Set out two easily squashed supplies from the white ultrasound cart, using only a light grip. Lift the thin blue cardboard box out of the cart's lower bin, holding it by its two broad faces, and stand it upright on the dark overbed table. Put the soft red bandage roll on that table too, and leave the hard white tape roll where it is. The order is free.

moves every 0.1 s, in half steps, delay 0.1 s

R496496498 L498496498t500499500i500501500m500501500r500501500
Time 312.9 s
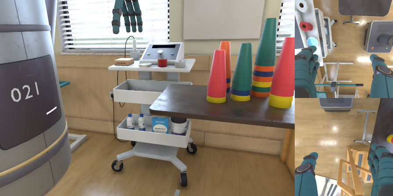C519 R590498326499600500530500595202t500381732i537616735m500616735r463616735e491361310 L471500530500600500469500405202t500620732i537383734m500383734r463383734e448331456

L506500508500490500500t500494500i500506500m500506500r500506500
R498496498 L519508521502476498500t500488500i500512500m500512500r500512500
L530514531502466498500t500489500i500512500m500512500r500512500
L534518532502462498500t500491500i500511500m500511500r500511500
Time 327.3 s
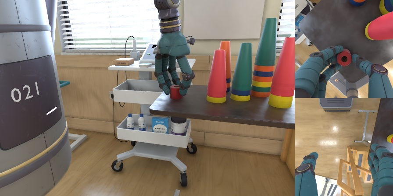C519 R590498326499600500530501595202t500381732i537616735m500616735r463616735e490361310 L527562462512599508553500415053t500543731i537486735m500462734r463484734e506364451

L498498500
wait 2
Lr500501500
Lt500499500i500501500r500501500
Lt500501500i500499500m500499500r500499500
Lt500502500i500498500m500498500r500498500
Lt500502500i500497500m500497500r500497500
Lt500503500i500497500m500497500r500497500
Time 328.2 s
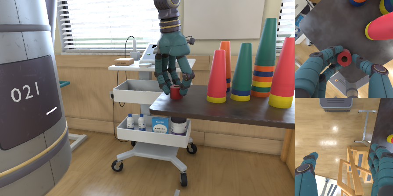C519 R590498326499600500530501595202t500381732i537616735m500616735r463616735e491361310 L527562463512599507553500415056t500545731i537485735m500461734r463483734e506364452

Lt500506500i500493500m500494500r500492500
Lt500511500i500483499m500489500r500481500
Lt500514500i500483499m500486500r500480500
Lt500510500i500481500m500491500r500478501
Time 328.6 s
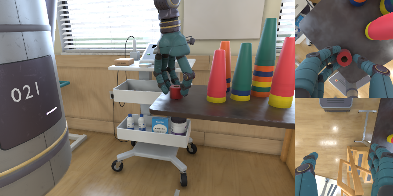C519 R590498326499600500530501595202t500381732i537616735m500616735r463616735e491361310 L527562463512599507553500415073t500553732i537473735m500452734r463469734e506364452

Lt500504500i500480500m500497500r500484501
L498496498t500499500m500502500
Lt500497500i500492500m500503500
Lt500496500m500504500
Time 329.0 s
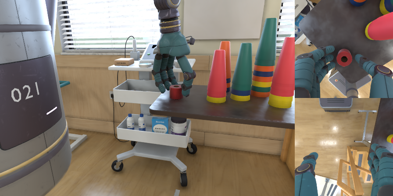C519 R590498326499600500530501595202t500381732i537616735m500616735r463616735e490361310 L527562463512599507553500415083t500558732i537451734m500447734r463451735e506364452

Lt500495500
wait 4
Lt500499500
L498498500
hold
L498498500
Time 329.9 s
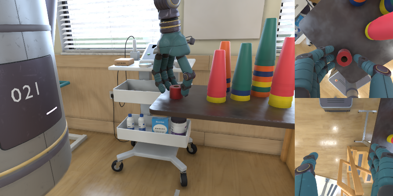C519 R590498326499600500530501595202t500381732i537616735m500616735r463616735e490361310 L527562463512599507553500415075t500553732i537450735m500450734r463450735e506364452

hold
hold
L498470498
L496440500
L491410512502498498500
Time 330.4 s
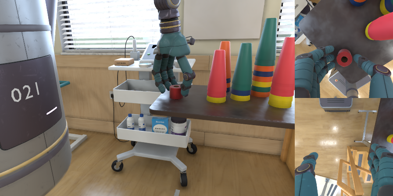C519 R590499326499600500530501595202t500381732i537616735m500616735r463616735e490361310 L527561463512599507553500415075t500553732i537450735m500450734r463450735e506363451

L481404529504498496500
L469426560510496494500
L458458586514496491500
L449490605515494489500
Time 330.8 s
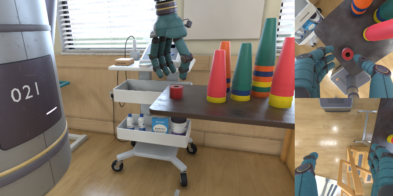C519 R589498325499600500530501595202t500381732i537616735m500616735r463616735e491361310 L524544469515598511554501416075t500553732i537450735m500450734r463450735e493349448

L447504609515494487500
L445508607515494487500
L447508605515496487500
L447508605515494485500
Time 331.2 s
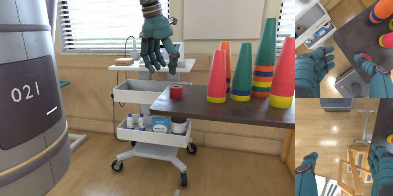C519 R590498326499600500530501595202t500381732i537616735m500616735r463616735e491361310 L515544491522595521557505418075t500553732i537450735m500450734r463450735e484351460

L447510607515494485500
L447512607517494485500
L447518605517494487500
L449528601519494485500
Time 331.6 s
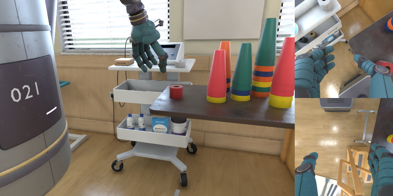C519 R590498326499600500530501595202t500381732i537616735m500616735r463616735e491361310 L506547513530590532560508421075t500553732i537450735m500450734r463450735e477357474

L451538599519494485500
L455554592521492483500e508608572
L458568584521492483500
L462584572521492483500
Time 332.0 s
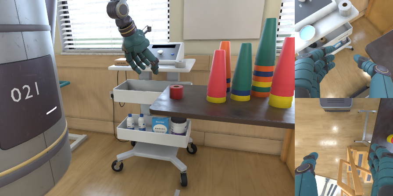C519 R590498326499600500530501595202t500381732i537616735m500616735r463616735e491361310 L497554533538582543564510424075t500553732i537450735m500450734r463450735e474372487

L467592564523492483500
L475602551523492483500
L480602539521492483500
L483588527517494487500
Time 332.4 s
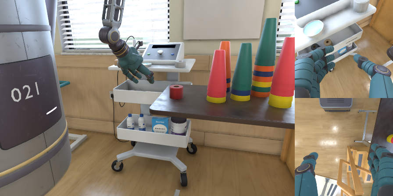C519 R590498326500600500530501595202t500381732i537616735m500616735r463616735e491361310 L492572548545570555569512429075t500553732i537450735m500450734r463450735e473402501

L487566519514494491500
L494536508508496496500
hold
hold
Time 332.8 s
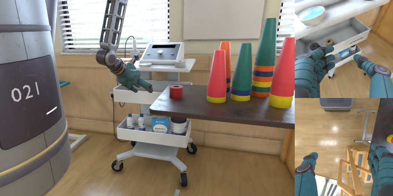C519 R590498326499600500530501595202t500381732i537616735m500616735r463616735e491361309 L489587553548561563572513432075t500553732i537450735m500450734r463450735e471425506

hold
hold
hold
hold
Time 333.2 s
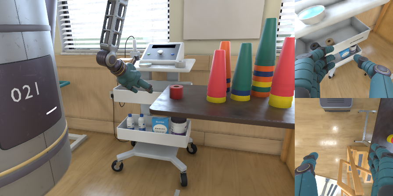C519 R590498326499600500530501595202t500381732i537616735m500616735r463616735e491361309 L489587553547562563573514433075t500553732i537450735m500450734r463450735e472425506

R498502498 L498502498e506510498
R498512498e504522504 L498512498e508522498
R496526498e504534504 L498526498e506534498
R496536498e504544504 L498534500e504544500
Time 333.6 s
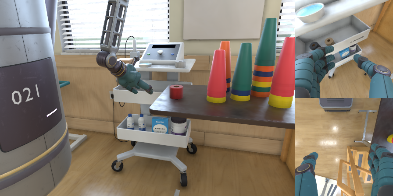C519 R590500326499600500530501595202t500381732i537616735m500616735r463616735e491363310 L489589553547562563572514432075t500553732i537450735m500450734r463450735e472426506

R496544498e506552504 L498544500e502554500
R498550498e506554504 L498550498e502558500
R498546498e506552504 L498546498e500554500
R496540498e504550504 L498540498e502548500
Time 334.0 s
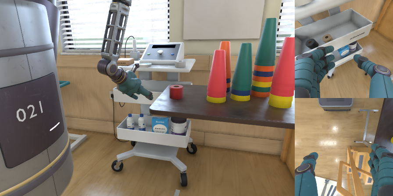C519 R590511326499600500530501595202t500381732i537616735m500616735r463616735e491371310 L489599553547562563572514432075t500553732i537450735m500450734r463450735e473436506

R496540498e504550504 L498540500e502550500
R496540498e504550504 L498540498e502548500
R498538498e504550504 L498538498e502546500
R498538500e504550502 L498538498e502546500
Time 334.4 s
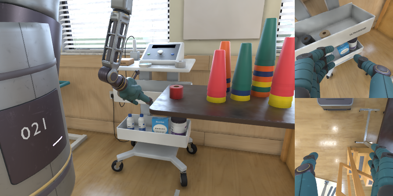C519 R590519325499600500530501595202t500381732i537616735m500616735r463616735e491380310 L489608553547562563573514433075t500553732i537450735m500450734r463450735e473445506

R498540500e504550504 L498540500e502548500
R496540498e504550504 L498540500e502548500
R498540498e504550504 L498540500e502548500
R496538498e504548502 L498536498e502544500
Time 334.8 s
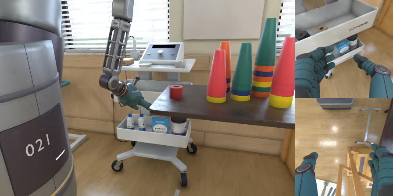C519 R590528326499600500530501595202t500381732i537616735m500616735r463616735e491389310 L489617553547562563573514433075t500553732i537450735m500450734r463450735e473454506

R498538498e504548504 L498536498e500544500
R498538498e504548504 L500538498e502546500
R498538498e504548504 L498538500e502546500
R498536500e504546502 L500536500e502544500
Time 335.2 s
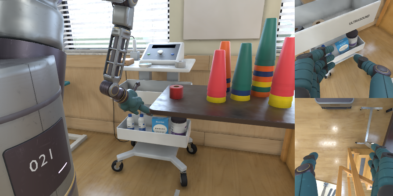C519 R590537325499600500530501595202t500381732i537616735m500616735r463616735e491397310 L489625553547562563573514433075t500553732i537450735m500450734r463450735e473462506

R496532498e502544504 L498532500e502540500
R496534498e502546504 L498536498e502544500
R498538498e502548504 L498536498e502546500
R498536500e504548502 L498534498e502542500
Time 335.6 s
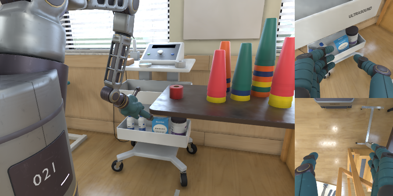C519 R590544325499600500530501595202t500381732i537616735m500616735r463616735e491405310 L489633553547562563573514433075t500553732i537450735m500450734r463450735e473470506

R498524500e500542502 L498524500e502532498
R498510498e500528502 L498510500
hold
L500494500
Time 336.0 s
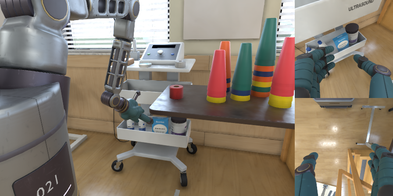C519 R590550325499600500530501595202t500381732i537616735m500616735r463616735e491412309 L489638553547562563573514433075t500553732i537450735m500450734r463450735e473476506

hold
hold
hold
L503520528512506493500
